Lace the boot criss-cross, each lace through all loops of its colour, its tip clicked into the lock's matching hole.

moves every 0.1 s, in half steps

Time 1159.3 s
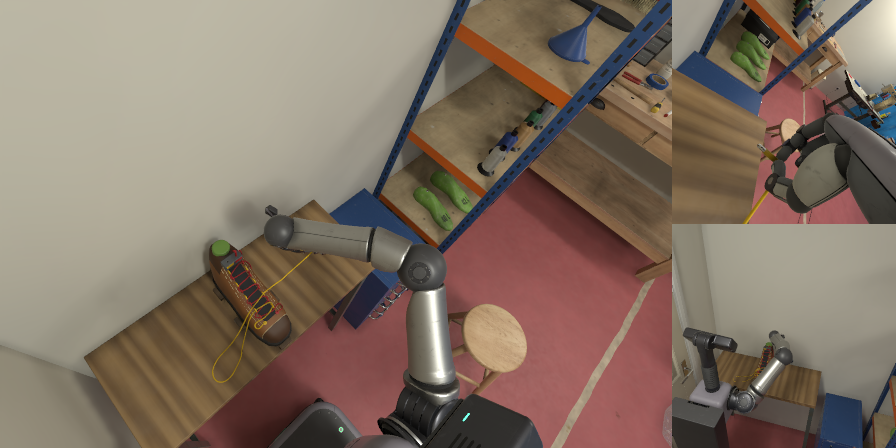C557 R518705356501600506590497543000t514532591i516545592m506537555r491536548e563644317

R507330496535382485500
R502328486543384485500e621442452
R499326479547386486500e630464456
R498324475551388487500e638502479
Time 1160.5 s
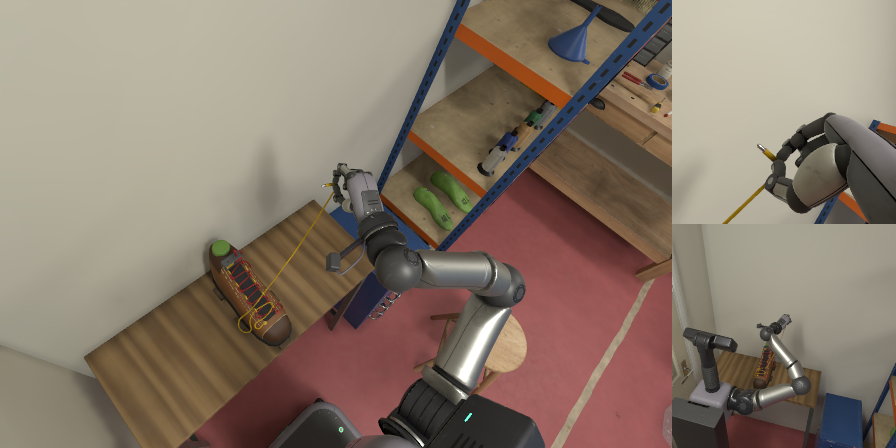C557 R519623347455558568494422562000t514532591i516545592m506537555r491536548e606652315

R510328463565492565500
R506330462564496569500
R504330462566498571500
R502334463564498571500
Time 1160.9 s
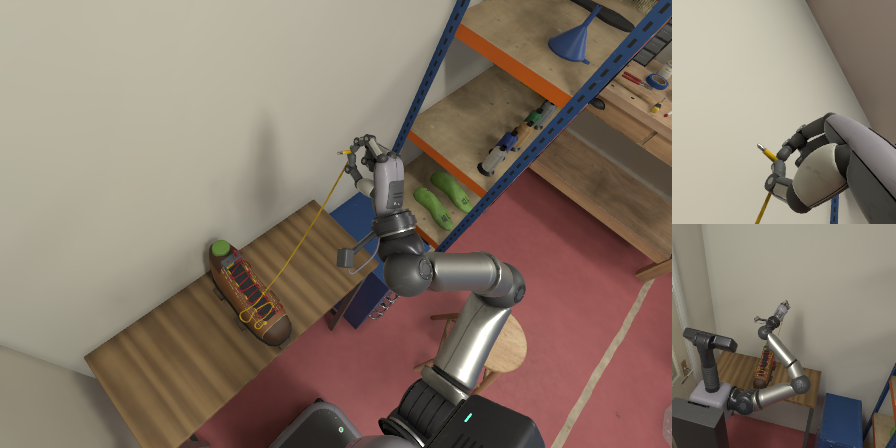C557 R521596342441513580524409533000t514532591i516545592m506537555r491536548e605651315

R499342467560498568500
R497362472552496560500
R496392478541498546500e451476505
R495428486529498533500e462484504
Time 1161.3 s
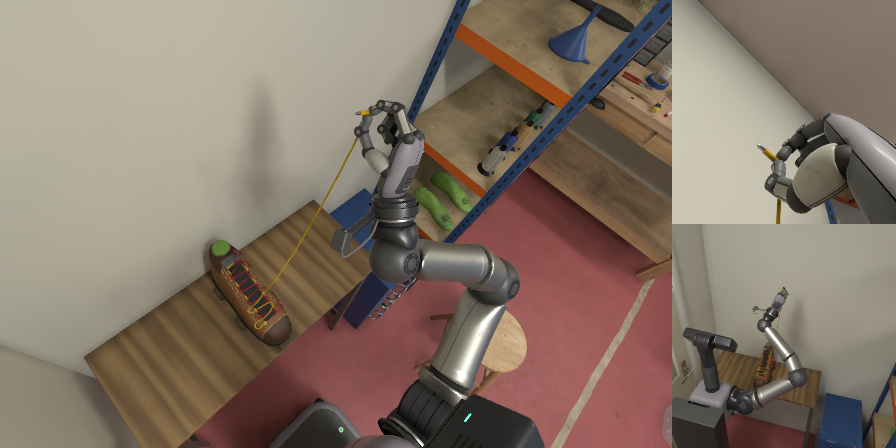C557 R521574338442474578550414509000t514532591i516545592m506537555r491536548e599645315

R494460492
hold
R497492497
hold
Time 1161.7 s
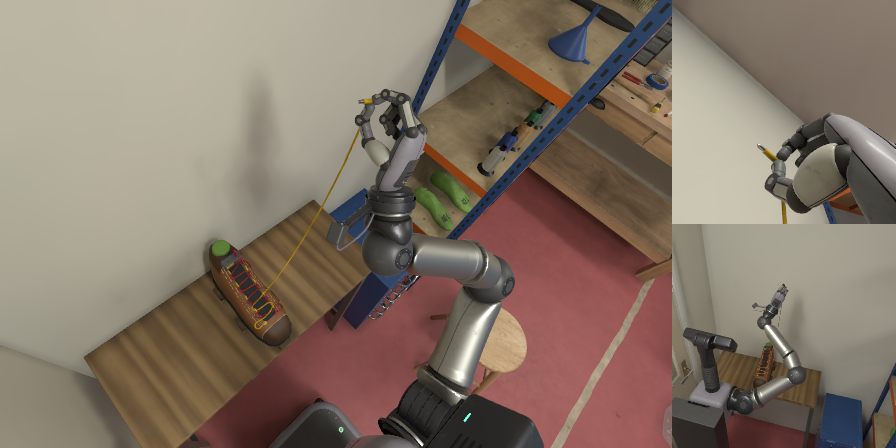C557 R521570338444468576555417505000t514532591i516545592m506537555r491536548e595644315

R499498498502500501500
hold
hold
hold
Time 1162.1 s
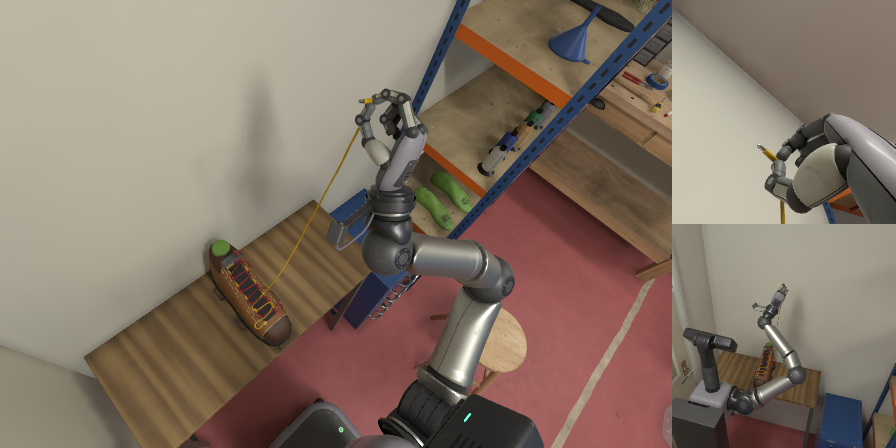C557 R521570338444467576555417505000t514532591i516545592m506537555r491536548e595644315

hold
hold
hold
hold
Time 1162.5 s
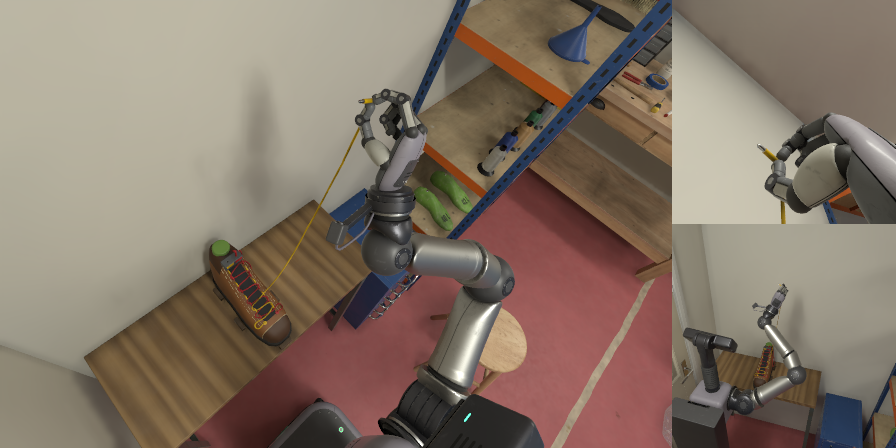C557 R521570338444467576555417505000t514532591i516545592m506537555r491536548e595644315

hold
hold
hold
hold
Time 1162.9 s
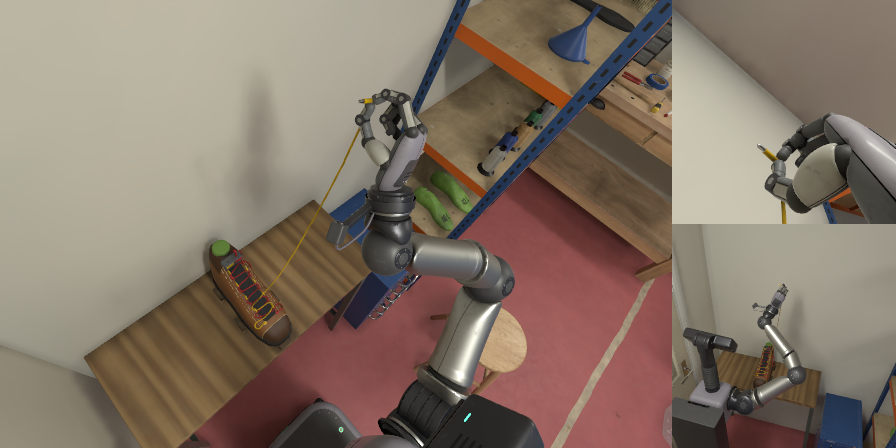C557 R521570338444467576555417505000t514532591i516545592m506537555r491536548e595644315

hold
hold
hold
hold
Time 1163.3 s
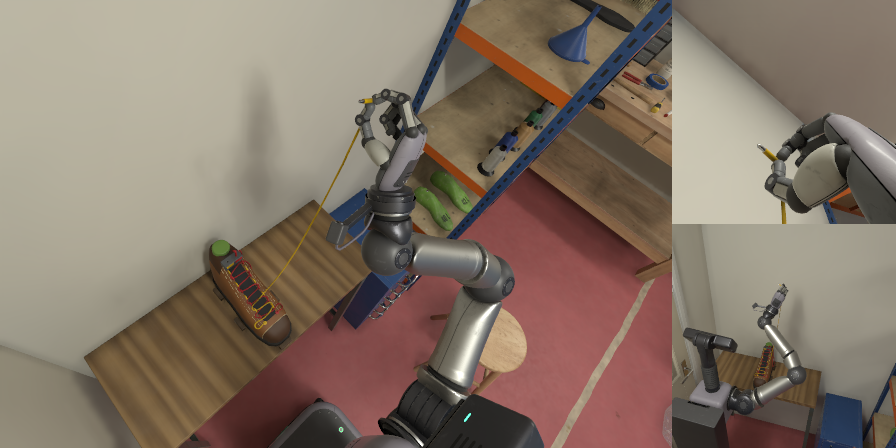C557 R521570338444467576555417505000t514532591i516545592m506537555r491536548e595644315

hold
hold
hold
hold
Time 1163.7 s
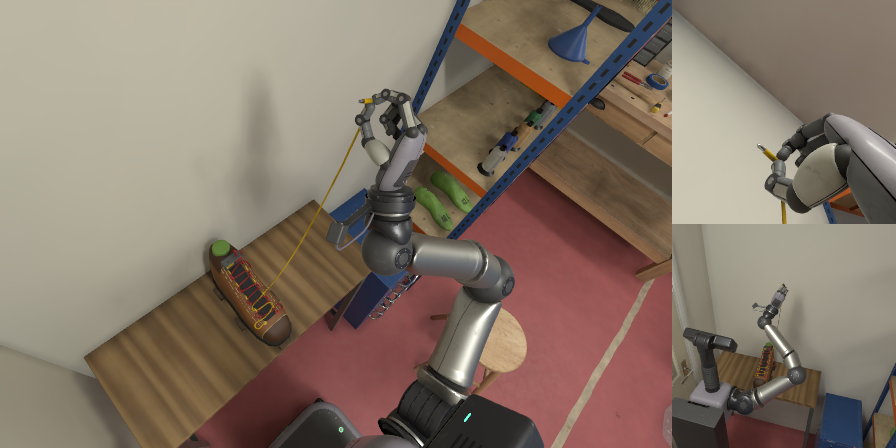C557 R521570338444467576555417505000t514532591i516545592m506537555r491536548e595644315

hold
hold
hold
R498502499
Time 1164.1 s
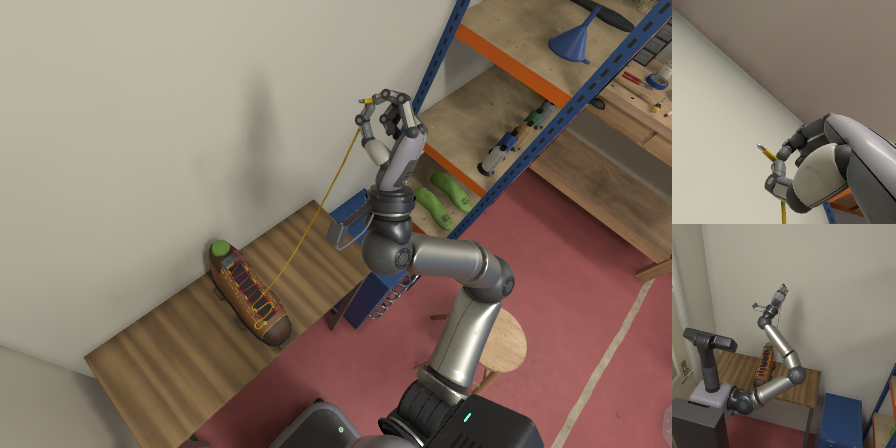C557 R521570338444467576555417505000t514532591i516545592m506537555r491536548e595644315

R499518502496498493500
R504540509492496483500
R510576517484492469500
R514610526475488454500
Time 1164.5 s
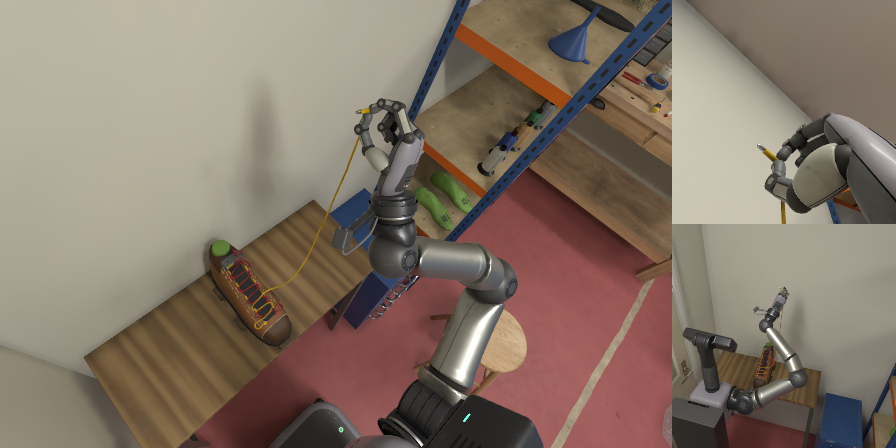C557 R521577339440476576547412510000t514532591i516545592m506537555r491536548e599647315

R518640534468486442500
R519658538466484435500
R516668540464482432500
R514670539462482432500
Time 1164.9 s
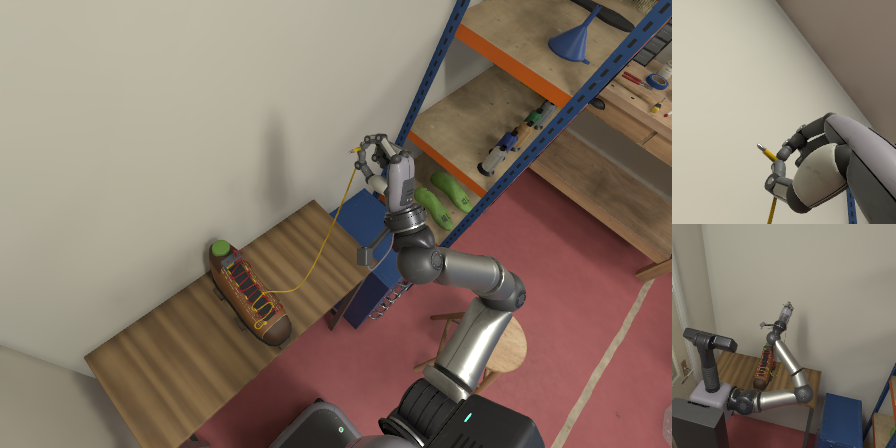C557 R524602346432511572515406529000t514532591i516545592m506537555r491536548e612660315

R514672541463480430500
R514672541463480430500
R514672541463480430500
R511674542463482430500
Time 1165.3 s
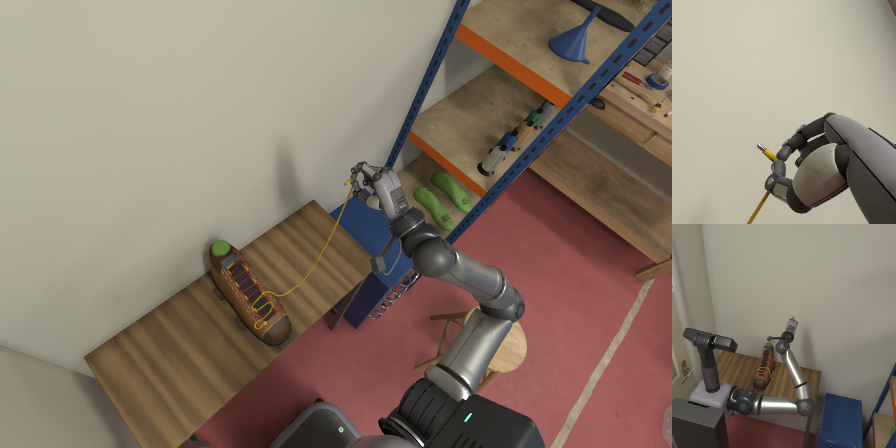C557 R527629352436548560479414547000t514532591i516545592m506537555r491536548e619673314

R510674540462484432500
R505676536464486434500
R497678528469490440500
R489680520475496448500
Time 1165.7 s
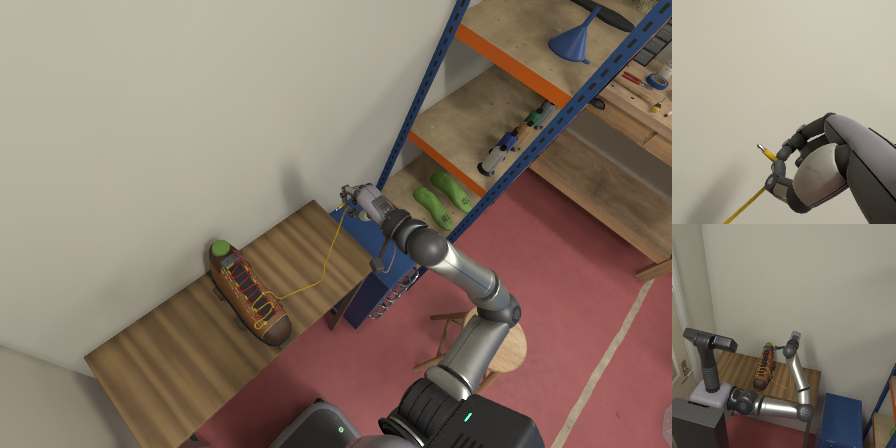C557 R528657358454577544449436558000t514532591i516545592m506537555r491536548e622680313

R479682509481504456500
R469682498487510463500
R460682487493516471500
R454680477497518479500
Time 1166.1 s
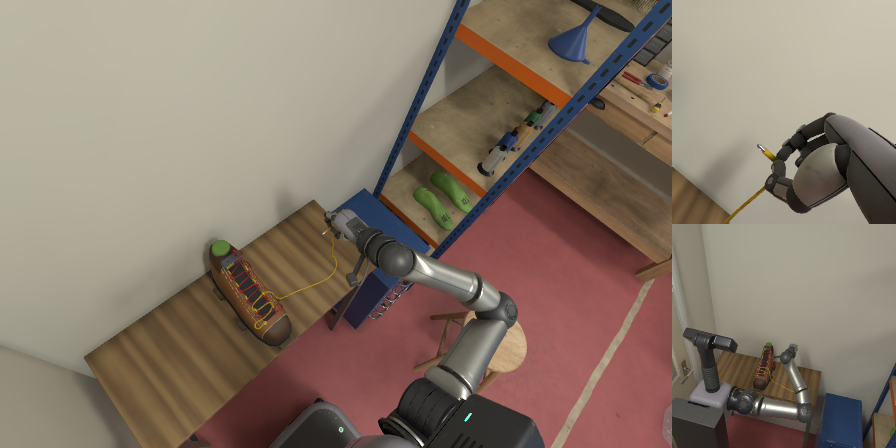C557 R524686358472587541442451565000t514532591i516545592m506537555r491536548e621683313

R444670468502522484500
R436658460507524488500e427450549
R421628446511526489500e385428566
R410598434517526492500
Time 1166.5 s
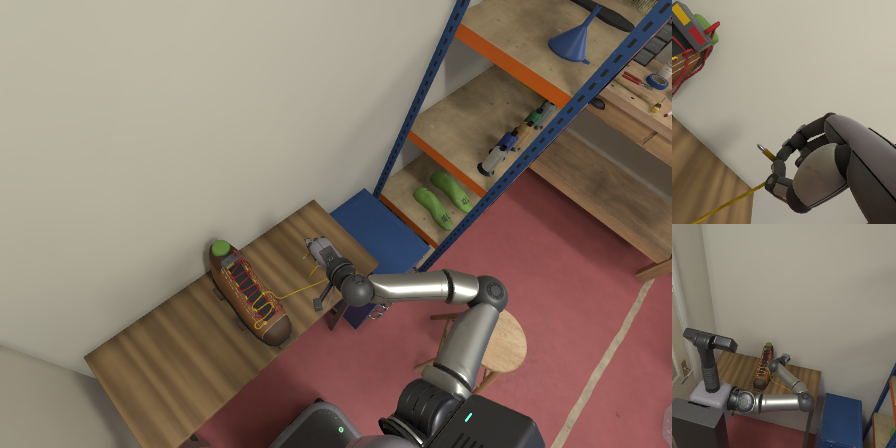C557 R516709352485587546447453571000t514532591i516545592m506537555r491536548e613676319

R400562424519526497500
R395536420521526499500
R394518418521526499500
R398512419521524499500e289478506
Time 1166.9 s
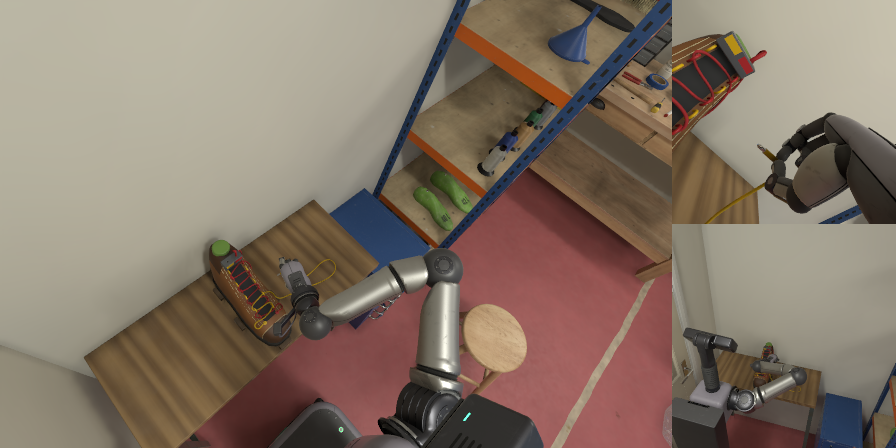C557 R500716342493582557456446572000t514532591i516545592m506537555r491536548e583665328

R411524429517518498500e324504494
R430538446513512499500
R451554466
R465562482
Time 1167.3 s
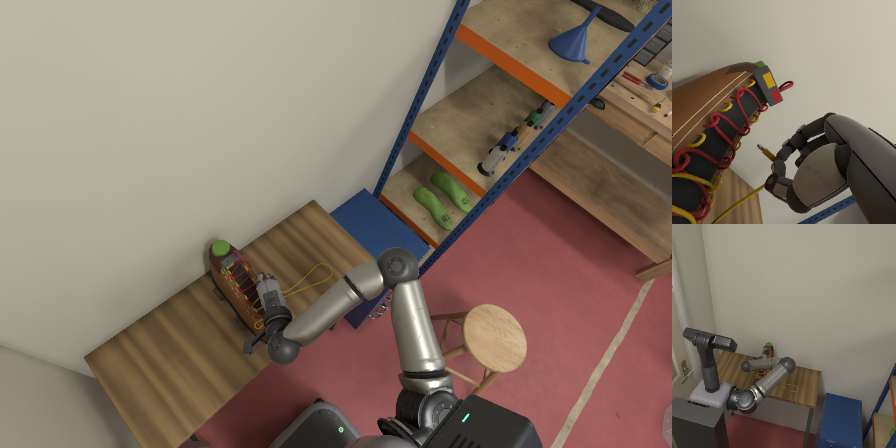C557 R490721334498578562461442571000t514532591i516545592m506537555r491536548e559666326

R473562491
R481556495
R487538494500500500500
R493522496
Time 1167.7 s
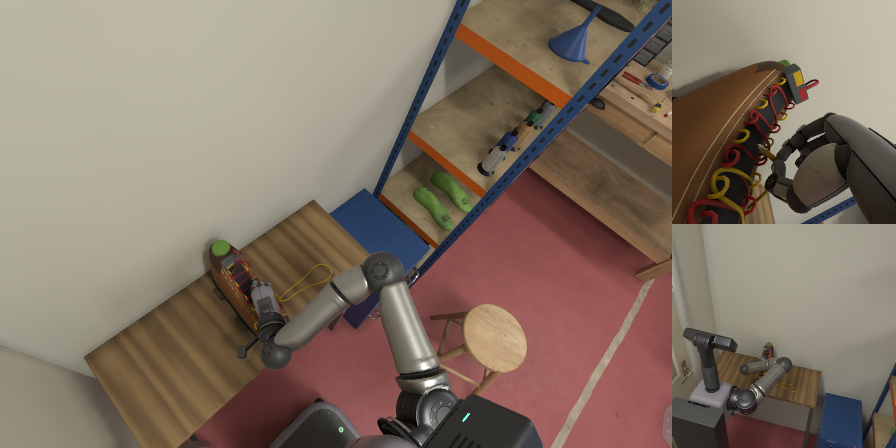C557 R487729333498578563461442571000t514532591i516545592m506537555r491536548e552671326

hold
hold
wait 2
R495502497497498503500
R488506497494496507500
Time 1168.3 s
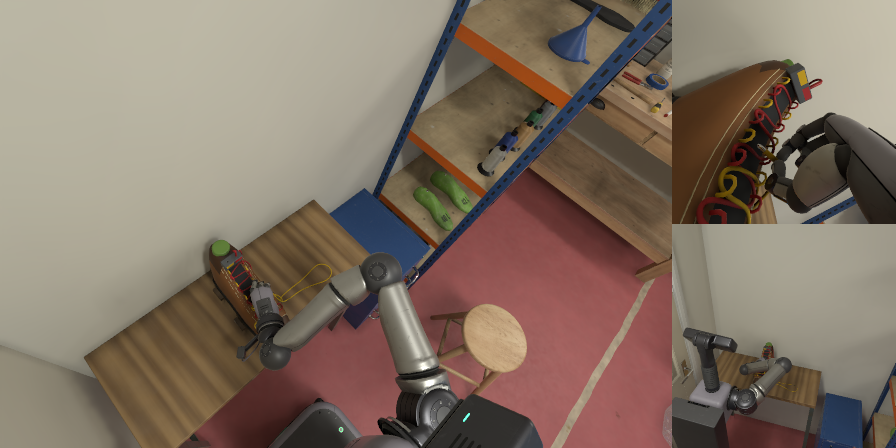C557 R486730333498578562461442571000t514532591i516545592m506537555r491536548e552672325

R485508496491490510500
R482510497489484511500
R482508497488476515500
R483508495488472515500
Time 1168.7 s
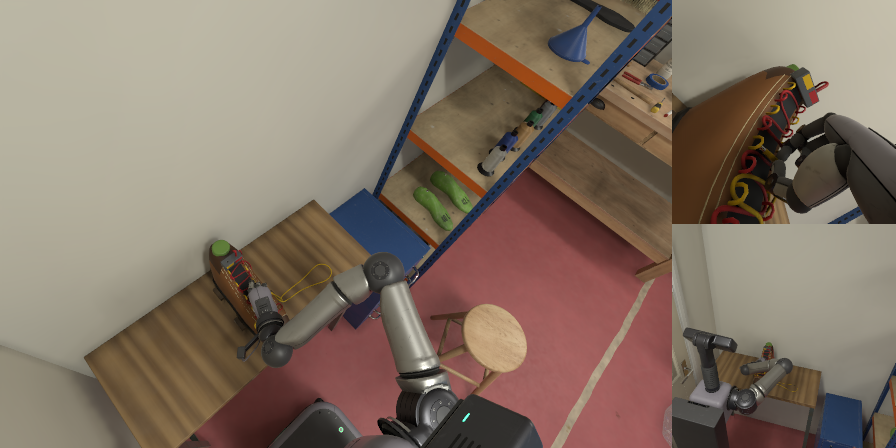C557 R484732333489581558460444572000t514532591i516545592m506537555r491536548e554672326

R481506493490468516500
R482506491493468512500
R482506491493470511500
R484504491494472507500e533506509
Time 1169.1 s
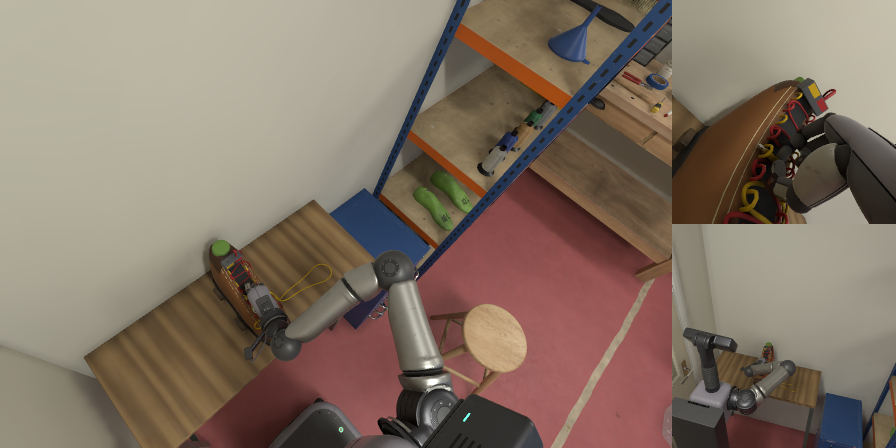C557 R480733332474582551452444567000t515532591i516545592m506537555r491536548e559672328

R488502493497480505500e523506506
hold
hold
hold
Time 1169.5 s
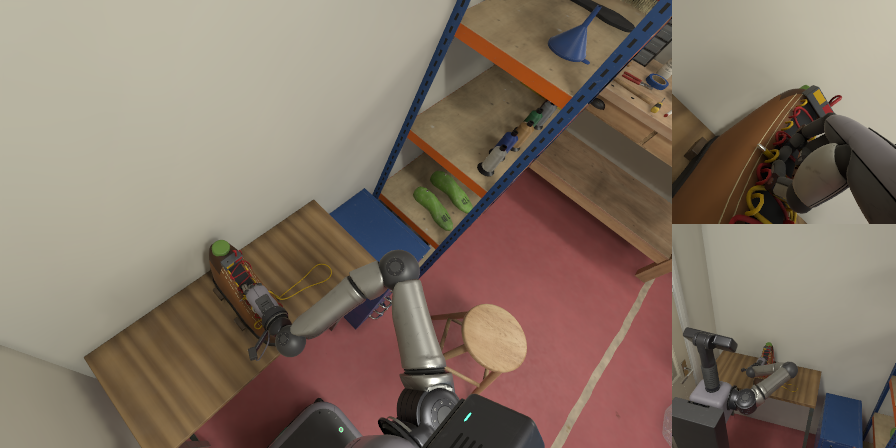C557 R479734331468583547448444564000t514532591i516545592m506537555r491536548e562673328

hold
hold
R501498496t500502498i500498498m500500501r500499502
R501496496t500498499i499503499m499500505r500499504
Rt500495500i499506500m499500507r500500506
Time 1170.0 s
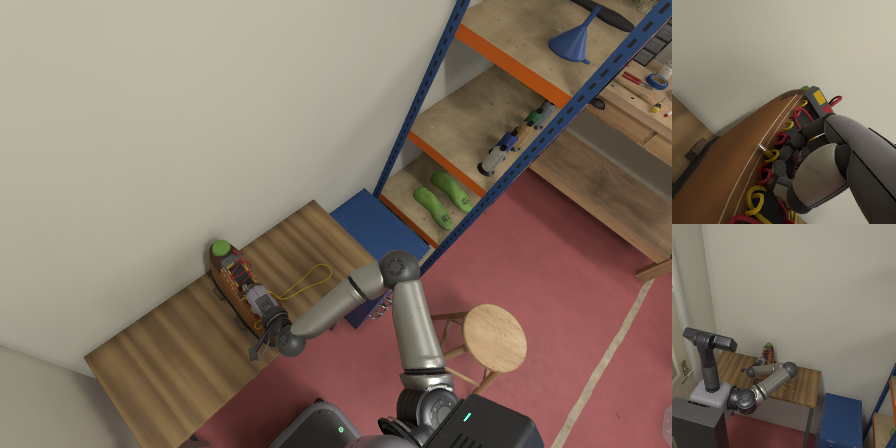C557 R479733331468582547448444564000t514532590i516546591m506537556r491535550e562673329

Ri499507501m500500506r501499505
Ri499504501m500499503r501499504
Rm500500502
Rm500500501r500500501
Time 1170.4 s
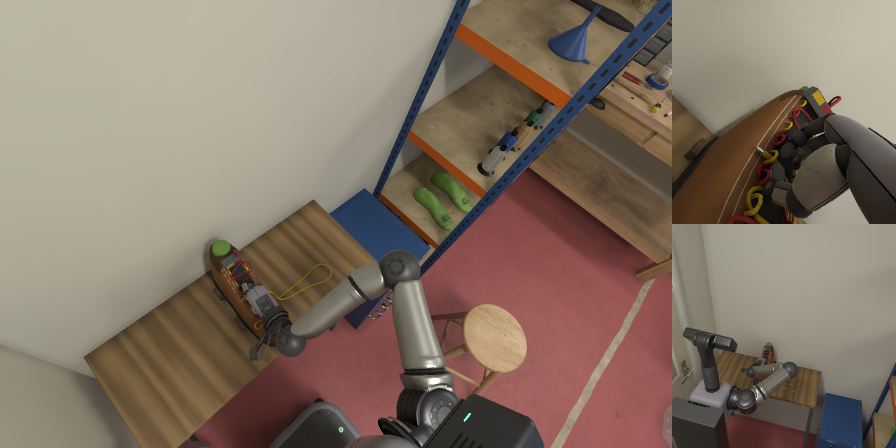C557 R479733331468582547448444564004t514527590i515552592m505536562r492534555e562673329

R502492494
R505486491
R507482489
R507480489
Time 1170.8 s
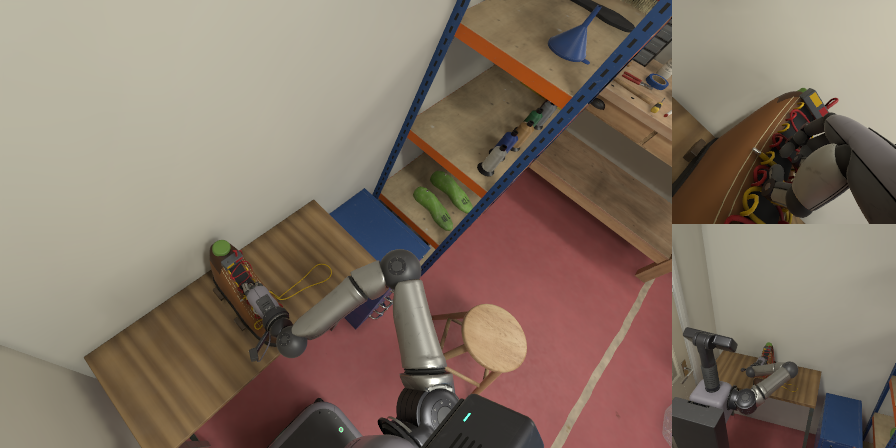C557 R480732330468582547448444564005t514527591i515552592m505536562r492534555e563672328

R505486491
R502490492
hold
hold
